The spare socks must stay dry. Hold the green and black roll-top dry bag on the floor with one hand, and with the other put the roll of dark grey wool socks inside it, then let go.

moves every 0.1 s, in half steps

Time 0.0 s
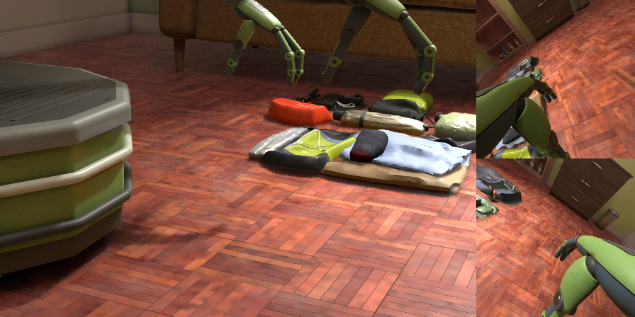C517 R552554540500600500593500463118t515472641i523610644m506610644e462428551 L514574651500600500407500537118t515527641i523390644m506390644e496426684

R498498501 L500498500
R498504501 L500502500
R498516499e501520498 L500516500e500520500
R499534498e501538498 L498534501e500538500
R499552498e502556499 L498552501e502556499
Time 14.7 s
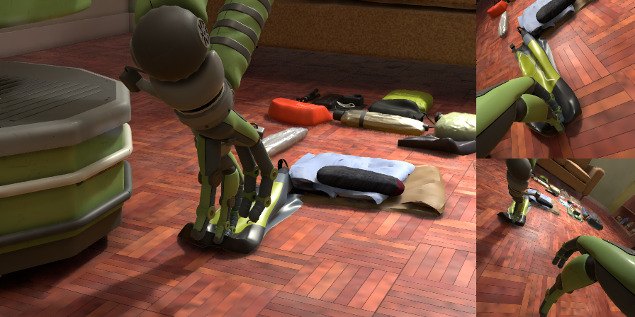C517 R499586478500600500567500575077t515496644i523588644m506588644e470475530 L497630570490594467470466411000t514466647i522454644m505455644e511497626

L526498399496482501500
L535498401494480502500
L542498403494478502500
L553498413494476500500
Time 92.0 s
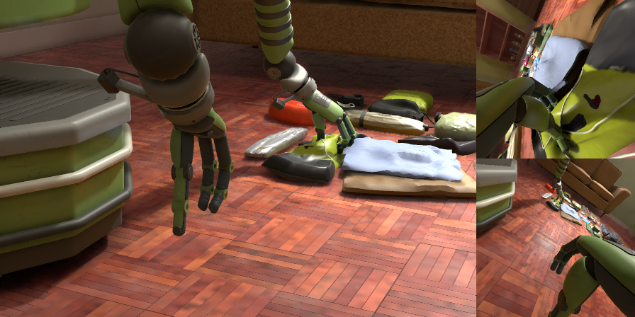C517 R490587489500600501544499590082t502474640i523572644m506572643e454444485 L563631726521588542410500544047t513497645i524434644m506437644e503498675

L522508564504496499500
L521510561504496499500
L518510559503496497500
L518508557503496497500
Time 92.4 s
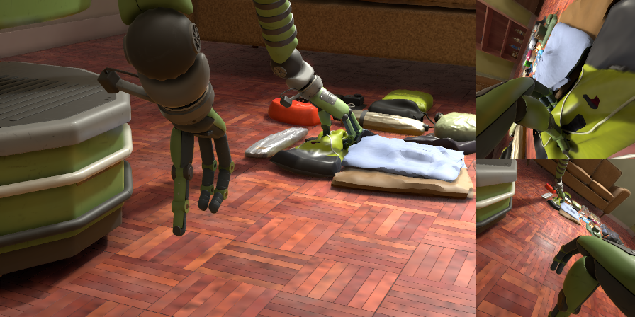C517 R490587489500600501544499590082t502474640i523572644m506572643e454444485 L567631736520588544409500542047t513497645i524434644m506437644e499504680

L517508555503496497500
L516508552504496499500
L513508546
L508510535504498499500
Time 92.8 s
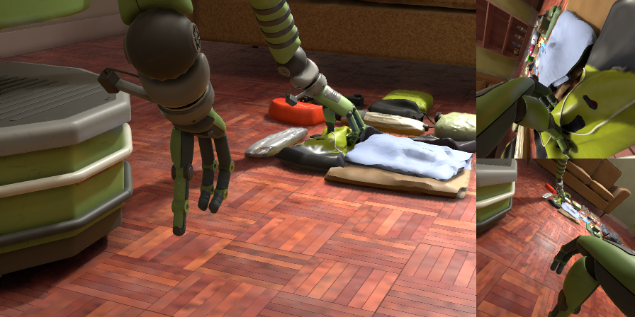C517 R490587489500600501544499590082t502474640i523572644m506572643e454444485 L571631744520587545409500541047t513497645i524434644m506437644e495510684

L505508526
hold
hold
hold
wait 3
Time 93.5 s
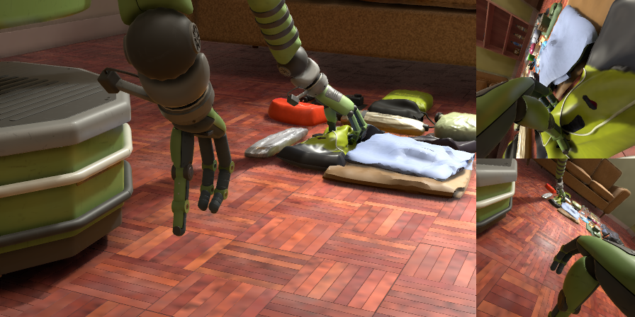C517 R490587489500600501544499590082t502474640i523572644m506572643e454444485 L572631746521586546409500541047t513497645i524434644m506437644e493513686

hold
L490508503
L485508500498498501500
L478508496i499503500
L473510493497500503500
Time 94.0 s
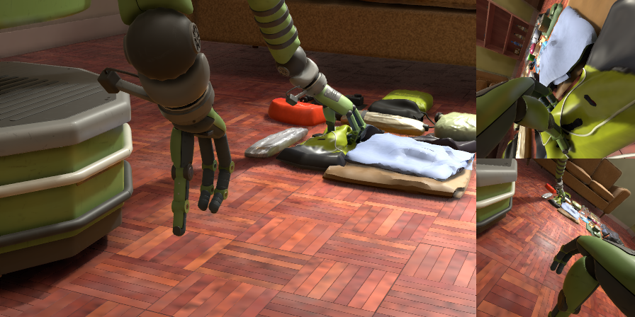C517 R490587489500600501544499590082t502474640i523572644m506572643e454444485 L570630746521587545409501540047t513496645i524433644m506436644e494511686

L468510490
L466510489497500503500
L468510490497500503500
L475510492
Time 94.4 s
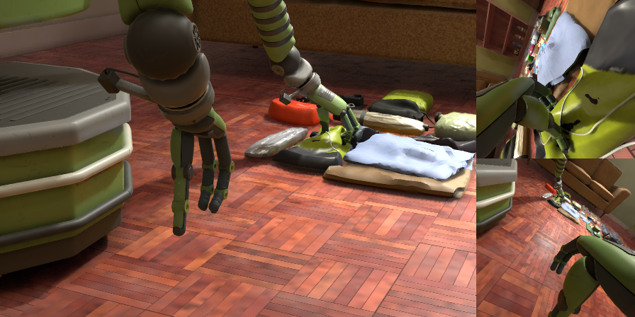C517 R490587489500600501544499590082t502474640i523572644m506572643e454444485 L567631744520587544409500541047t513496645i523433645m506436644e495508686

L482510495
hold
hold
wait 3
Lt502496501i500503499m500502500
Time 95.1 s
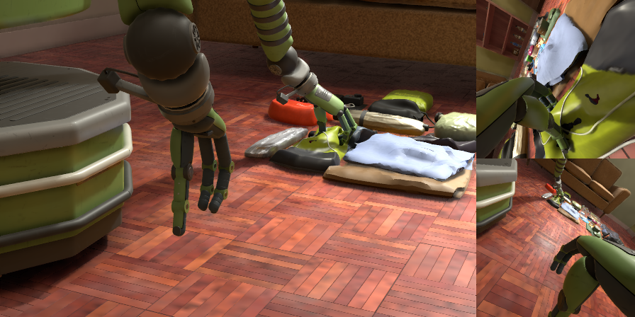C517 R490587489500600501544499590082t502474640i523572644m506572643e454444485 L565631743520588544409500541047t513496645i523433645m506436644e496507686

Lt502502500i500496500m501494500
Lt503510499i501483500m501480500
Lt503514497i500476499m500474499
L496506499498500501500t503513498i500479499m500477499
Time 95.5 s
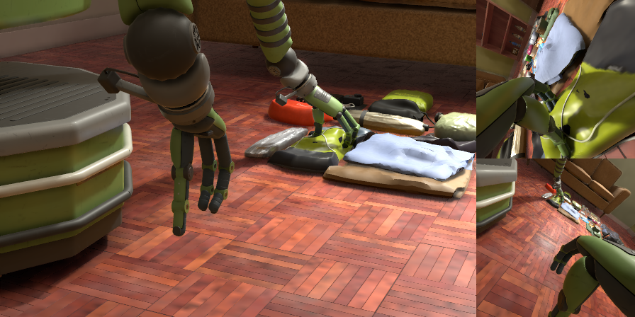C517 R490587489500600501544499590082t502474640i523572644m506572643e454444485 L564632743519588543409500541073t513505644i523417645m506417644e495507686

Lt503509498i500485498m500488499
Lt503506499i500491499m500497500
Lt503504499i500494499
hold
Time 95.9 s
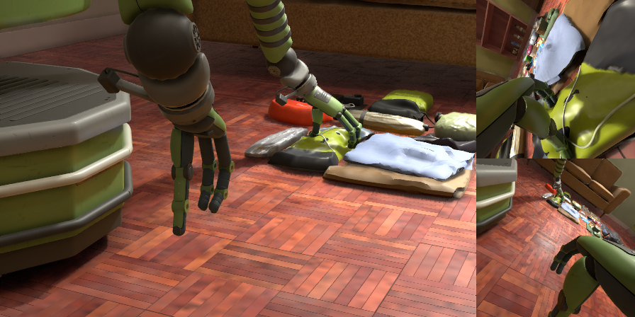C517 R490587489500600501544499590082t502474640i523572644m506572643e454444485 L564632743519588543409500541096t515515642i523401643m506407644e495507686

hold
Lt502500500i500501500
Li500502501
Lt502499501i500503501
Lt502498501i500504501
hold
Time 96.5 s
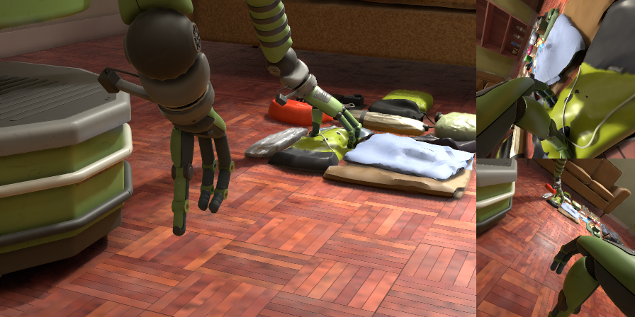C517 R490587489500600501544499590082t502474640i523572644m506572643e454444485 L564632743519588543409500541093t515513643i523405644m506407644e495507686

Li500503500
Lt502498500
Li501502500
L500496500
L499488496m500499500
L496478493t502499501e515476487
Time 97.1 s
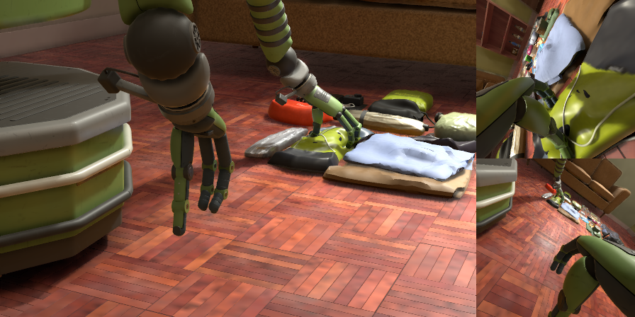C517 R490587489500600500544499590082t502474640i523572644m506572643e454444485 L564631743519588543409500541090t515512642i524407644m506407644e495506686

L495466489e520460484
L494454485i499500500
L493440481t499501500
L493430475i500499500
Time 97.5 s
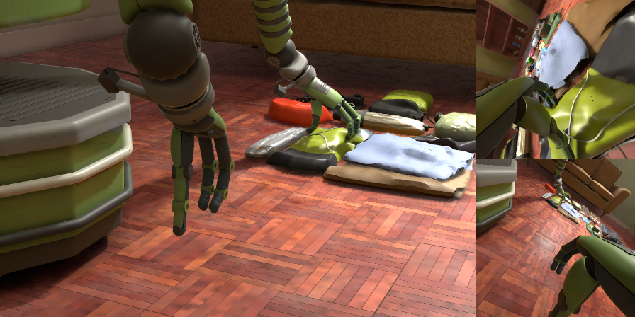C517 R490587489500600501544499590082t502474640i523572644m506572643e454444485 L563625741519588543409500541089t517511643i523407644m506406644e500498683

L490420472t498501499
L490420472
L491432475
L493452481
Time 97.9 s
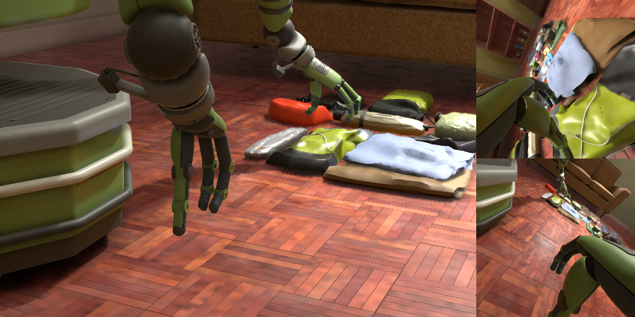C517 R490587489500600501544499590082t502474640i523572644m506572643e454444485 L561613736519588543409500541091t515512642i523407644m506406644e504482680

L495472491
hold
hold
hold
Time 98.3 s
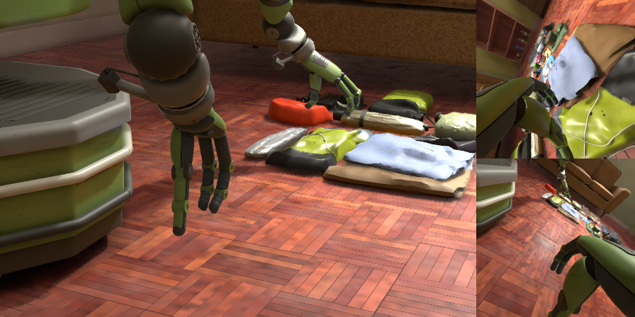C517 R490587489500600500544499590082t502474640i523572644m506572643e454444485 L561609735519588543409500541091t515512642i523407644m506406644e504478679

hold
hold
hold
L497494497500496500500
L494490493498492499500
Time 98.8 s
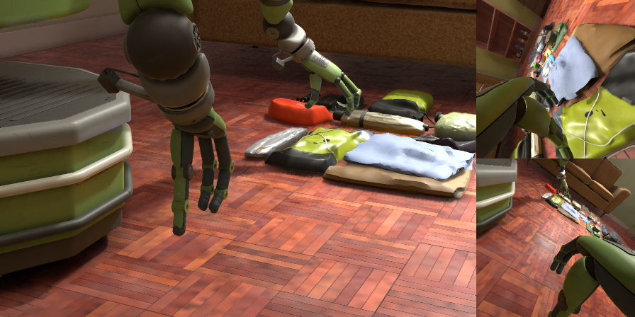C517 R490587489500600500544499590082t502474640i523572644m506572643e454444485 L561609735519588543409500541091t515512642i523407644m506406644e504478679

L489480489493482498500
L484474486491474496500
L480468481486466495500
L477462477484460496500
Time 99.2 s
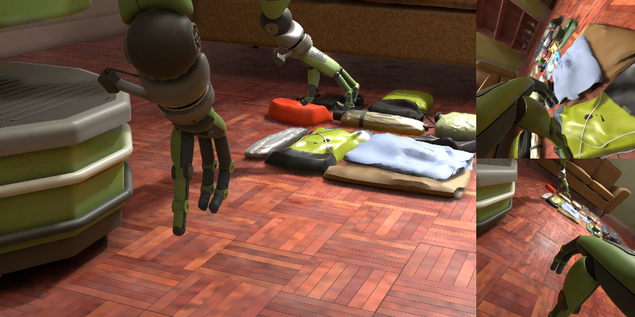C517 R490587489500600501544499590082t502474640i523572644m506572643e454444485 L558605732515590541404503527091t515512642i523407644m506406644e505473677

L475460476484458496500
L475458478484456496500
L475460478484456496500
L473460478484456496500
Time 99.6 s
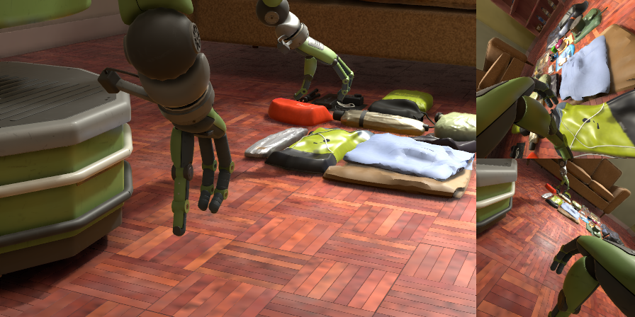C517 R490587489500600501544499590082t502474640i523572644m506572643e454444485 L553599728507594534400507501091t515512642i523407644m506406644e505463674

L473460476484458494500
L473460478484458494500
L473460478482458495500
L473460476482456497500
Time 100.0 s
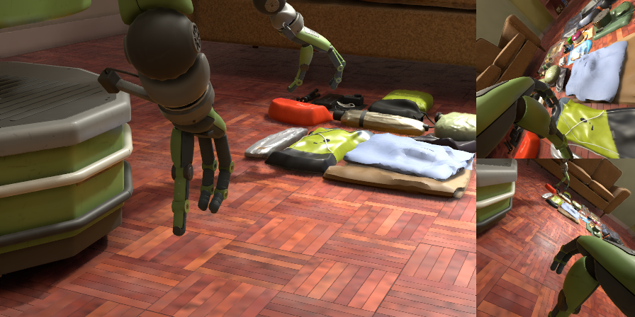C517 R490587489500600501544499590082t502474640i523572644m506572643e454444485 L548592724502597525404509475091t515512642i523407644m506406644e504454671

L471458479484456496500
L473460476484456496500e498456469
L471460479484458496500e494456472
L473460478484458496500
